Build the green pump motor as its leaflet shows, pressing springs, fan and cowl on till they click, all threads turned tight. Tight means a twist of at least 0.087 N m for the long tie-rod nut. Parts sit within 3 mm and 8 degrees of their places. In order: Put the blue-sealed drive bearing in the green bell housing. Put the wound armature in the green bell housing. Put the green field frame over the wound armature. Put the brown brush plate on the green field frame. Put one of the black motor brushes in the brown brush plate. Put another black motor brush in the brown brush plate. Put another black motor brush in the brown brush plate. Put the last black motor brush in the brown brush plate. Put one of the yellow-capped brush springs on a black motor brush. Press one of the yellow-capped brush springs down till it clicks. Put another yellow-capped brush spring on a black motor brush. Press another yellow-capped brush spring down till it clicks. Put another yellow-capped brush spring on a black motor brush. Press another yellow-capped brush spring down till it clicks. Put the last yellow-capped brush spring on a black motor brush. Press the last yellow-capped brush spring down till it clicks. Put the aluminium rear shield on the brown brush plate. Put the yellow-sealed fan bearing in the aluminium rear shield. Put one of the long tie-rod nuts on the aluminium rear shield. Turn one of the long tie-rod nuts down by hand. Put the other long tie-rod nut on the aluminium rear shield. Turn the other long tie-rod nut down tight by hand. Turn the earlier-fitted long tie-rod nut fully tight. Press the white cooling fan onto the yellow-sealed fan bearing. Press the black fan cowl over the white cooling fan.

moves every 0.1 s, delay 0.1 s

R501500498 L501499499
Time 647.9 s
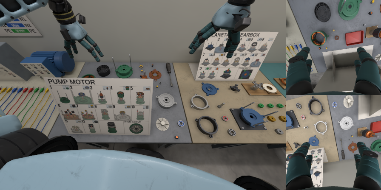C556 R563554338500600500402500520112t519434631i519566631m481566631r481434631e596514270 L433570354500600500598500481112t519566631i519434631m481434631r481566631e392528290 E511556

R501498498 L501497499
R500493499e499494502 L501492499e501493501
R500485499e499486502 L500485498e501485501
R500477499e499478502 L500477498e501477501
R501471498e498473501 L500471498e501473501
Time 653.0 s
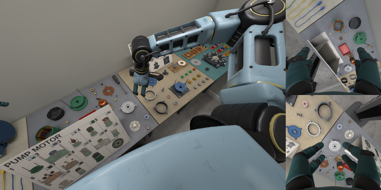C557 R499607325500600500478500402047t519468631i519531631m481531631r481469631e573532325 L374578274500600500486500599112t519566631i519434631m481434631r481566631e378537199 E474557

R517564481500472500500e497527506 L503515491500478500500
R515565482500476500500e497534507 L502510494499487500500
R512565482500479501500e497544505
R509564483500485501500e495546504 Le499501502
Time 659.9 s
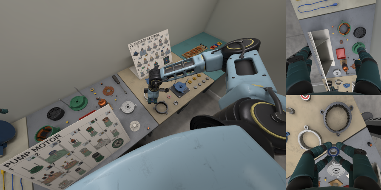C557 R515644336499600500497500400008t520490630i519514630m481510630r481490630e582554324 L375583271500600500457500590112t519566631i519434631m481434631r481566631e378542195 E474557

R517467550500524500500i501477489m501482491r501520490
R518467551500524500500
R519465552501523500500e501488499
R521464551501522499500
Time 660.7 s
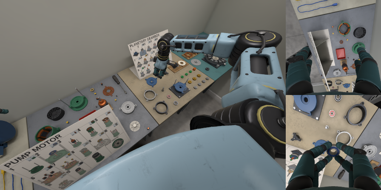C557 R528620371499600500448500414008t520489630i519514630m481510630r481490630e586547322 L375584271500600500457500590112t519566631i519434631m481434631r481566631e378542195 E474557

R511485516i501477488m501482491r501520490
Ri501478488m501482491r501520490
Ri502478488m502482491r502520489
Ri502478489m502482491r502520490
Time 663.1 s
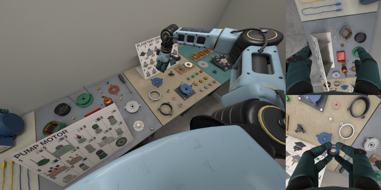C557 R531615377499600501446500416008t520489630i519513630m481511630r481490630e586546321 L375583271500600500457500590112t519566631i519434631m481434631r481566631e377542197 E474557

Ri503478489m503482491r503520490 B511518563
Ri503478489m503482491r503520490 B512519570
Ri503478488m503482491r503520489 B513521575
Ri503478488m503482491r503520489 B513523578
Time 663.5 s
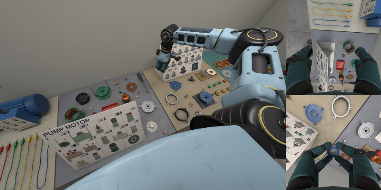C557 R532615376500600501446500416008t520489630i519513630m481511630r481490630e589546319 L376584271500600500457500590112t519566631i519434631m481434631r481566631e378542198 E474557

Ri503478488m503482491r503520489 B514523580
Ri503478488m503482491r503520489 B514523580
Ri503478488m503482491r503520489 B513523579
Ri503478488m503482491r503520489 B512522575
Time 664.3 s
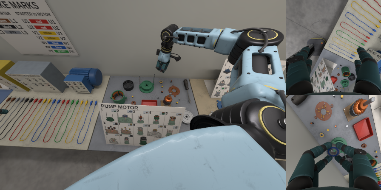C557 R532615376500600501446501416008t520489630i519513630m481511630r481490630e589546320 L376584271500600500457500590112t519566631i519434631m481434631r481566631e379543197 E474557

Ri503478488m503482491r503520489 B506509534
Ri503478488m503483491r503519489 B504506522
Ri503478488m503483491r503519489 B502503511
Ri503478488m503482491r503519490
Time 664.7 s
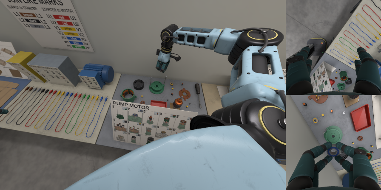C557 R532615376500600501446501416008t520489630i519513630m481511630r481490630e586546322 L376584271500600500457500590112t519566631i519434631m481434631r481566631e379542195 E474557

Ri503478488m503482491r503519490
Ri503478488m504483491r503519490
Ri503478488m504483491r504519490
Ri503478488m504483491r504519490
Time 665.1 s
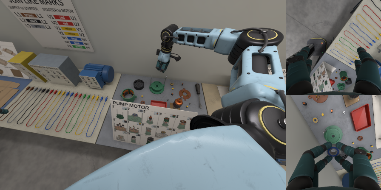C557 R532615377500600501446500416008t520489630i519513630m481511630r481490630e585546322 L375584271500600500457500590112t519566631i519434631m481434631r481566631e377542195 E474557

Ri504478488m504483491r504519490
Ri504478488m504483491r504519490
Ri504478488m504483491r504519490
Ri504478488m504483491r504519490
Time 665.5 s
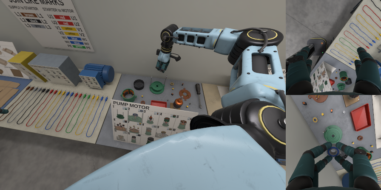C557 R532615377500600501446501416008t520489630i519513630m481511630r481490630e585546322 L376584271500600500457500590112t519566631i519434631m481434631r481566631e378542195 E474557

Ri504478488m504483491r504519490
Ri504478488m504483491r504519490
Ri504478488m504483491r504519490
R500504499i504478488m504483492r504519490
R499515500i504478488m504483492r504519490
R498525501i504478488m504483492r504519490
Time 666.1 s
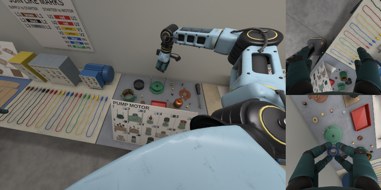C557 R532616377500600501446501416008t520489630i519513630m481511629r481490630e585546322 L376584271500600500457500590112t519566631i519434631m481434631r481566631e378542195 E474557

R497530500i504478488m504483491r504519490
R497526500500500500500i504477488m504483491r504519490
R498516498i504477488m504483491r504519490
Ri504477488m504483492r504519491
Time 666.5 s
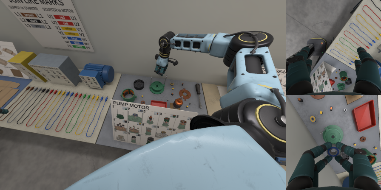C557 R531625377500600500446500416008t520489630i519513630m481511629r481490630e583549324 L375584271500600500457500590112t519566631i519434631m481434631r481566631e378542195 E474557

Ri504477488m504483492r504519491
R501499499i504477488m504483492r504519490
Ri504478488m504483492r504519490
R501500500i504478488m504483492r504519490
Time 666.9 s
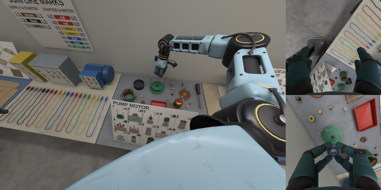C557 R530626377500600501446500416008t520489630i519513630m481511630r481490630e582549324 L376584271500600500457500590112t519566631i519434631m481434631r481566631e378542195 E474557

R500509501i504478488m504483492r504519490
R500520503501500499500i504478488m505483492r504519490
R500537503i504478488m505483492r505519490
R500550502i504478488m505483492r505519490
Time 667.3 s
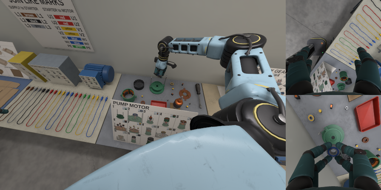C557 R530631378500600501446501416008t520489630i519513630m481511630r481490630e581550324 L375584271500600500457500590112t519566631i519434631m481434631r481566631e378542195 E474557

R501557500501500500500i504478488m505483492r505520490
R501557499i505478488m505483492r505520490
R501548498i505478488m505483492r505519490
R501537498i505478488m505483492r505519490
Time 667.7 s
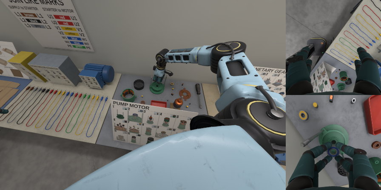C557 R530650378501600501446501416008t520489630i519513630m481511630r481490630e576558326 L376584271500600500457500590112t519566631i519434631m481434631r481566631e378542195 E474557

R501522499i505478488m505483492r505520490
Ri505478488m505483492r505520490
Ri505478488m505483492r505520490
Ri505478488m505483492r505519490
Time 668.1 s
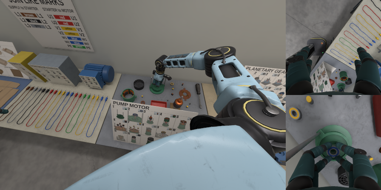C557 R530657378501600501446502416008t520489630i519513630m481511630r481490630e573563327 L376584271500600500457500590112t519566631i519434631m481434631r481566631e378542195 E474557

Ri505478488m505483492r505519490
Ri505478488m505483492r505520490
R501501499i505478488m505483492r505520490
R500505499i505478488m505483492r505520490
R500508499501500500500i505478488m505483492r505519490
R500508499i505478488m505483492r505519490
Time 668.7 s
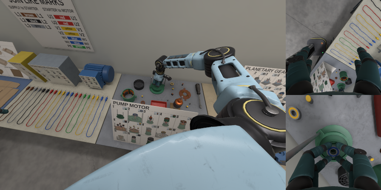C557 R530658378501600502446502416008t520489630i519513630m481511630r481490630e572563327 L376584271500600500457500590112t519566631i519434631m481434631r481566631e378542195 E474557

R500506498i505478488m505483492r505520490
Ri505478488m505483492r505520490
R501502499i505479489m505483492r505520490
Ri505479489m505483492r505520490
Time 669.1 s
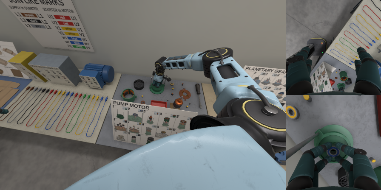C557 R530660379501600503446503416007t519489630i519513629m481511630r481490630e571564327 L376584271500600500457500590112t519566631i519434631m481434631r481566631e378542195 E474557

Ri505479489m505483492r505520490
Ri505479489m505483492r505520490
Ri505479489m506483492r505520490
Ri505479489m506483492r506520490
R501501500i505479489m506483492r506520490
Ri505479490m506483492r506520490
R500501500i505479490m506483492r506520490
Ri506479490m506483492r506520490
R500501499i506479489m506483492r506520490
R500501498i506479489m506483492r506520490
R501501497i506479490m506483492r506520490
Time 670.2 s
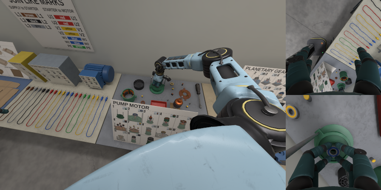C557 R530660379501600503446503416007t519489630i519513629m481511630r481490630e571564327 L375584271500600500457500590112t519566631i519434631m481434631r481566631e378542196 E474557

Ri506479490m506483492r506520490
R503501498i506479490m506483492r506520490
Ri506479490m506483492r506520490
R503501500i506479490m506483492r506520490
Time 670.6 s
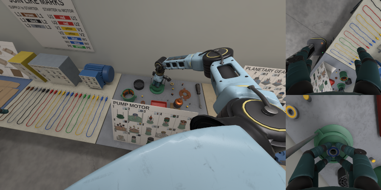C557 R530660378501600503446503416007t519489630i519513629m481511630r481490630e572564327 L376584271500600500457500590112t519566631i519434631m481434631r481566631e378542195 E474557

Ri506479489m506483492r506520489
R501501501i506479489m506483492r506520489
R500502500i506479489m506483492r506520489
R500502499i506479490m506483492r506520490
Ri506479490m506483492r506520490
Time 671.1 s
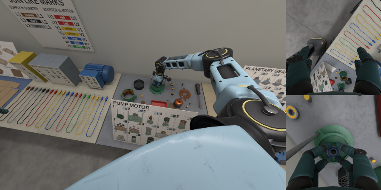C557 R530660379501600502446502416007t519489630i519513629m481511630r481490630e571564327 L375584271500600500457500590112t519566631i519434631m481434631r481566631e378542196 E474557

Ri506479490m506483492r506520490
Ri506479490m506483492r506520490
Ri506479490m506483492r506520490
Ri506479490m506483492r506520490
Ri506479490m506483492r506520490
Rt499508497i503487495m503489496r503513495
Rt500501499i501498499m501498499r501502499
Rt500498500i500502500m500502500r500498500
Rt500496500i500503500m500504500r500496500
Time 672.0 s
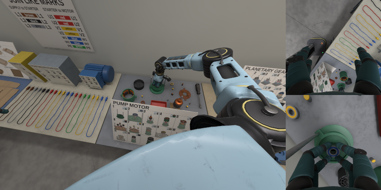C557 R530660379501600503446503416009t520488630i519514630m481511630r481488631e571564327 L375584271500600500457500590112t519566631i519434631m481434631r481566631e378542196 E474557

Rt499494500i500506500m500506500r500493500
Rt499492501i500508501m500508501r500492500
Rt498492501i500510502m500509502r500491501
Ri500510503m500510502
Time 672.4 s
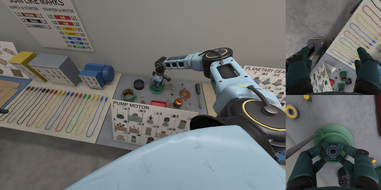C557 R530660379501600503446503416020t519481630i519517629m481516629r481482630e571564327 L375584271500600500457500590112t519566631i519434631m481434631r481566631e378542195 E474557

R501497499t499499501i500504502m500505502r500498501e499497501
R501489499i500499501m500501501r500501501e502493501
R501477499r500502500e506486501
R501462499i500497500m500498500
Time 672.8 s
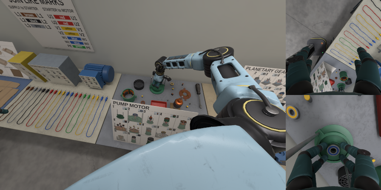C557 R530658378501600503446503416028t518479631i519523631m481522632r481478632e572563327 L376584271500600500457500590112t519566631i519434631m481434631r481566631e378542195 E474557

R501449499
R501440499
R501439499
R500445499
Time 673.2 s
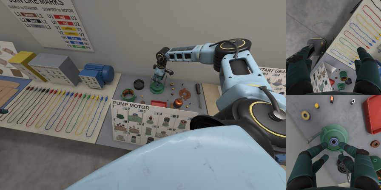C557 R530641378501600503446503416026t518479631i519521631m481521632r481479631e577555326 L376584271500600500457500590112t519566631i519434631m481434631r481566631e378542195 E474557

R500457499
R500474499
R501488499
hold
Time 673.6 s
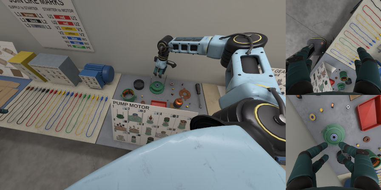C557 R530628378501600503446503416026t518479631i519520631m481521632r481479631e581550324 L375584271500600500457500590112t519566631i519434631m481434631r481566631e378542195 E474557

hold
hold
Rt500506500i500494500m500494500r500505500
hold
Rt500506500i500494500m500494500r500505500
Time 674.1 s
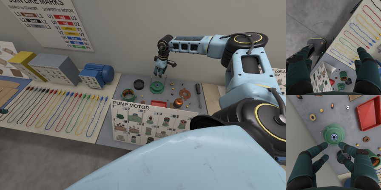C557 R530627378501600503446503416023t518480631i519519631m481520632r481480631e581550324 L376584271500600500457500590112t519566631i519434631m481434631r481566631e378542195 E474557

Rt500506500i500494500m500494500r500505500
Rt500506500i500494500m500494500r500505500
Rt501506500i500494500m500494500r500505500
Rt501506500i500494500m500494500r500505500
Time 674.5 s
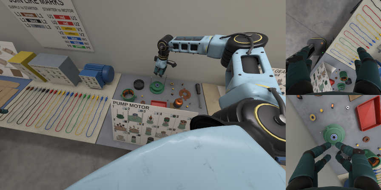C557 R530627378501600503446503416008t518488632i519512631m481512632r481487631e581550324 L376584271500600500457500590112t519566631i519434631m481434631r481566631e378542195 E474557

Rt500506500i500494500m500494500r500505500
Rr500505500
Rt500502499i500498499m500498499
Rt500505498i500493497m500494497r500505498
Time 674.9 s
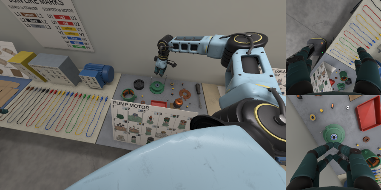C557 R530628378501600503446503416000t518494632i519507632m481506632r481492632e581550324 L376584271500600500457500590112t519566631i519434631m481434631r481566631e378542195 E474557

Rt500504498
Rt500505498i500492497m500493497r500505497
Rr500505498
hold
Rt500504498i500493497
R501508499499500500500i500494497r500505498
R501519499498500501500m500495498
R501536499497500501500
R501548500t500503498
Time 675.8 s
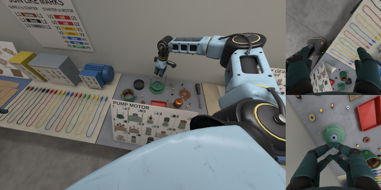C557 R530630378501600501447501416000t519495631i519507632m481505631r481492631e581551325 L376584271500600500457500590112t519566631i519434631m481434631r481566631e378542195 E474557

R501554499
R501553499
R501543499r500504498
R501532499i500495498e486513503
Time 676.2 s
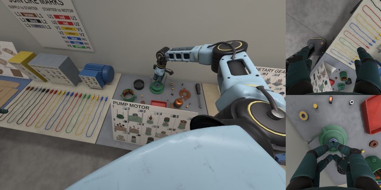C557 R530647378500600499446499416000t519494631i519506631m481505631r481492631e575558326 L376584271500600500457500590112t519566631i519434631m481434631r481566631e378542195 E474557

R501520499
R500513498t500503499
R500509499
R500508499
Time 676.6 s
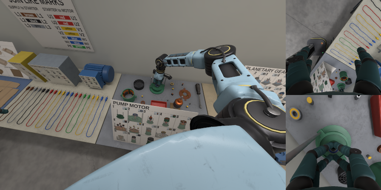C557 R530657378500600499446499416000t519494631i519506631m481505631r481492631e572562327 L376584271500600500457500590112t519566631i519434631m481434631r481566631e378542195 E474557

R501506499
Rt500511494i500483490m500483490r500516491
Rt500523485i500467475m500467475r500533476
Rt500532475i500457457m500457457r500543459
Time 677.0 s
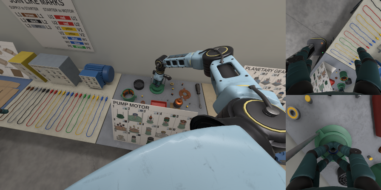C557 R530658379500600500446500416000t519494631i519506631m481504631r481493631e571563328 L375584271500600500457500590112t519566631i519434631m481434631r481566631e378542196 E474557

Rt500531477i500458460m500459460r500542462
Rt500531477i500458460m500459460r500542461
R502500500t500529478i500459461m500460461r500541463
R502491500t500518488i500471478m500473478r500529479
R502478500t500497498i500498496m500499496r500503496
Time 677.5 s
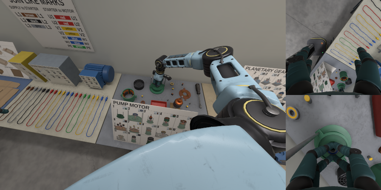C557 R530658379500600500446500416000t519496630i519505630m481503630r481494630e571563328 L375584271500600500457500590112t519566631i519434631m481434631r481566631e378542196 E474557

R501461499t500485501i500515501m500516501r500487501
R500449498t500485502i500516502m500516502r500486502
R500443498
R500444499m500507501
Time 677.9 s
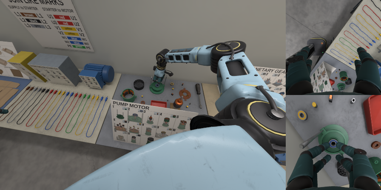C557 R530645378500600500446500416018t519482631i519516631m481516631r481484631e576558326 L376584271500600500457500590112t519566631i519434631m481434631r481566631e378542195 E474557

R500450499r500497500
R501461499i500501500
R501476499
hold
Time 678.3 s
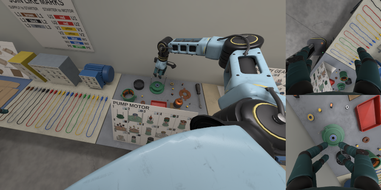C557 R530629378500600500446500416025t519479631i519520631m481520631r481480631e580551325 L375584271500600500457500590112t519566631i519434631m481434631r481566631e378542195 E474557

hold
hold
hold
R504492494500499500500t500492500i500508500m500508500r500492500
R509484487500498500500t500480500i500520500m500520500r500480500
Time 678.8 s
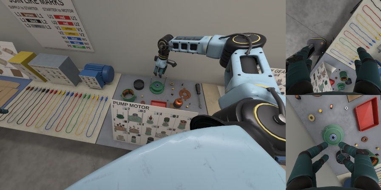C557 R530628378500600500446500416026t519479631i519521631m481521631r481479631e581550325 L376584271500600500457500590112t519566631i519434631m481434631r481566631e378542195 E474557

R518478475500495500500t500477500i500524500m500524500r500476500
R526479463500492500500
R530484454500489500500
R532489450500487500500
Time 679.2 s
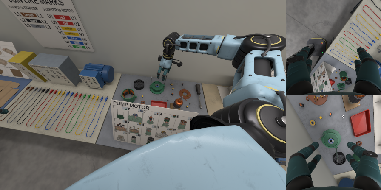C557 R536621369500600500452500412071t519456631i519543632m481543632r481457631e589548319 L376584271500600500457500590112t519566631i519434631m481434631r481566631e378542195 E474557

R533495449499486500500
R533498448499486500500
R532502448499486499500
R532504448499486499500
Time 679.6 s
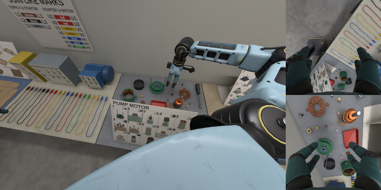C557 R547619353500600501467501406075t519455631i519545631m481545631r481455631e604550306 L375584271500600500457500590112t519566631i519434631m481434631r481566631e378542195 E474557

R531507450499488500500
R530508454499490500500e523511449
R525510462499493500500e516512457
R519509472e510509468
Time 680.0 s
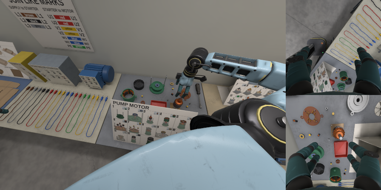C557 R557621336500600501480501402075t519455631i519546631m481546631r481454631e614553289 L375584271500600500457500590112t519566631i519434631m481434631r481566631e377542196 E474557

R511506483499498500500
R505503492
hold
hold
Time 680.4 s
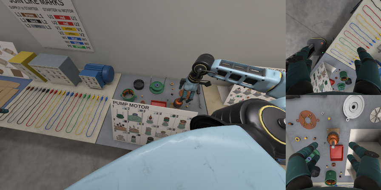C557 R561623331500600501483500402075t519455631i519546631m481546631r481454631e617555280 L375584271500600500457500590112t519566631i519434631m481434631r481566631e377542196 E474557

hold
hold
R502509499
R502520500
R502535500
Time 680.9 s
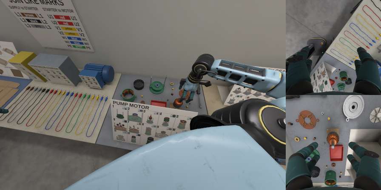C557 R561624331500600500483500402075t519455631i519546631m481546631r481454631e617555280 L375584271500600500457500590112t519566631i519434631m481434631r481566631e377542196 E474557

R501544500
R501547499
R501544499500500500500
R501535499
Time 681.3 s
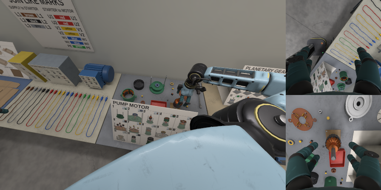C557 R561638331500600500483500402075t519455631i519546631m481546631r481454631e615554285 L375584271500600500457500590112t519566631i519434631m481434631r481566631e377542196 E474557

R501525499
R500514498
hold
hold
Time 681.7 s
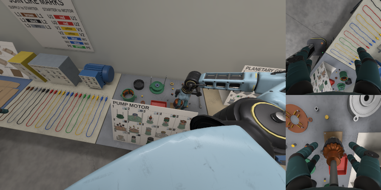C557 R561648331500600499483499402075t519455631i519546631m481546631r481454631e613554290 L375584271500600500457500590112t519566631i519434631m481434631r481566631e378542196 E474557

hold
Rt500505500i500496500m500496500r500505500
hold
R501500500i500496500m500496500r500505500
